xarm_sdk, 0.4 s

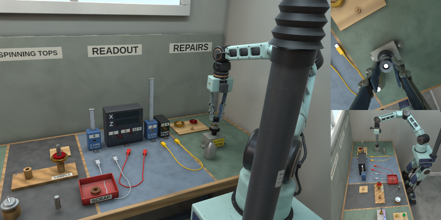R 553 -218 151, 0 0 -100, -20 -98 0, 29. Base. Camera -348 456 621, 84 -39 -38, -41 -91 3
arm.set_servo_cartesian([553.4, -218.4, 151.3, -179.8, -0.1, -11.5])
arm.set_gripper_position(178)
base.move(0.0, 0.0, 0.0)

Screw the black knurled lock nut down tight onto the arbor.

arm.set_servo_cartesian([552.1, -218.7, 152.4, -180.1, 0.2, -63.3])
arm.set_gripper_position(129)
base.move(0.1, 0.1, 0.0)
